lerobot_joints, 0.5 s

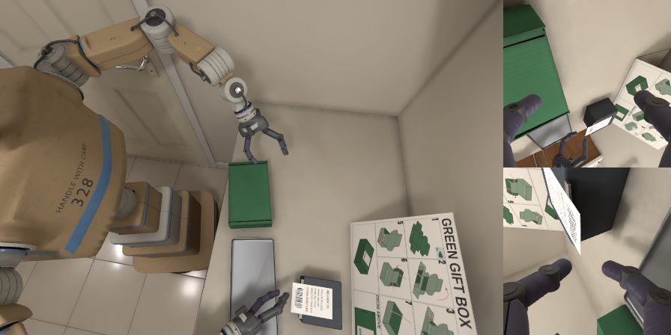R joints 77 58 -120 82 21 4 -76, 584 -339 925, 80 47 -37, -46 10 -88, 29, tips 0 -23 146, 0 22 147. L joints 99 20 -102 72 -43 7 -40, 587 66 1014, 40 -51 -76, 88 -1 47, 92, tips 0 55 146, 0 -54 147. Torso joints 517. Base. Camera 538 -268 1670, -1 41 -91, 100 -6 -4
{"right_j1.pos": 76.9, "right_j2.pos": 58.3, "right_j3.pos": -119.9, "right_j4.pos": 81.7, "right_j5.pos": 20.9, "right_j6.pos": 4.4, "right_j7.pos": -75.6, "right_grip.pos": 23, "right_thumb_x.pos": 0.0, "right_thumb_y.pos": -23.4, "right_thumb_z.pos": 146.3, "right_index_x.pos": 0.0, "right_index_y.pos": 22.4, "right_index_z.pos": 146.5, "left_j1.pos": 99.0, "left_j2.pos": 19.8, "left_j3.pos": -101.7, "left_j4.pos": 71.9, "left_j5.pos": -42.9, "left_j6.pos": 7.2, "left_j7.pos": -39.9, "left_grip.pos": 73, "left_thumb_x.pos": 0.0, "left_thumb_y.pos": 54.9, "left_thumb_z.pos": 146.1, "left_index_x.pos": 0.0, "left_index_y.pos": -54.0, "left_index_z.pos": 146.8, "t1.pos": 516.7, "forward.pos": 0.0, "left.pos": 0.0, "turn_left.pos": 0.0}

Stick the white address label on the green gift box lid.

{"right_j1.pos": 74.8, "right_j2.pos": 53.3, "right_j3.pos": -118.0, "right_j4.pos": 71.2, "right_j5.pos": 20.7, "right_j6.pos": 9.1, "right_j7.pos": -72.4, "right_grip.pos": 16, "right_thumb_x.pos": 0.0, "right_thumb_y.pos": -19.4, "right_thumb_z.pos": 144.8, "right_index_x.pos": 0.0, "right_index_y.pos": 18.0, "right_index_z.pos": 145.1, "left_j1.pos": 98.9, "left_j2.pos": 19.7, "left_j3.pos": -101.8, "left_j4.pos": 71.7, "left_j5.pos": -42.8, "left_j6.pos": 7.3, "left_j7.pos": -40.0, "left_grip.pos": 73, "left_thumb_x.pos": 0.0, "left_thumb_y.pos": 54.7, "left_thumb_z.pos": 146.5, "left_index_x.pos": 0.0, "left_index_y.pos": -54.3, "left_index_z.pos": 146.8, "t1.pos": 516.7, "forward.pos": 0.0, "left.pos": 0.0, "turn_left.pos": 0.0}
